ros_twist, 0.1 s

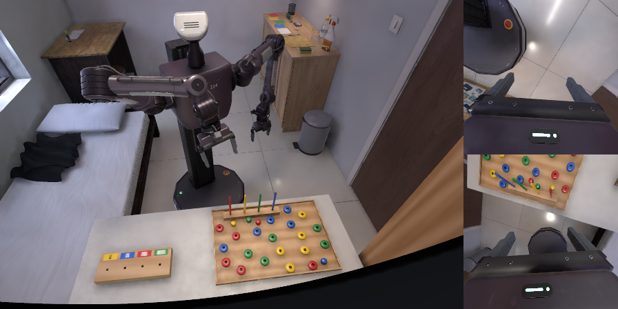R 420 -85 1025, 23 12 -97, -4 -99 -13, 110. L 53 380 643, 0 0 -100, 0 100 0, 110. Base. Camera 1006 -365 1697, -61 34 -71, 50 87 -1

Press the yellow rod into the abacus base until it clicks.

right_twist: {linear: {x: 0.039, y: -0.052, z: 0.003}, angular: {x: -0.35, y: -0.13, z: 0.02}}
right_gripper: {position: 0.110}
left_twist: {linear: {x: 0.000, y: 0.000, z: 0.000}, angular: {x: 0.00, y: 0.00, z: 0.00}}
left_gripper: {position: 0.110}
cmd_vel: {linear: {x: 0.000, y: 0.000}, angular: {z: 0.00}}
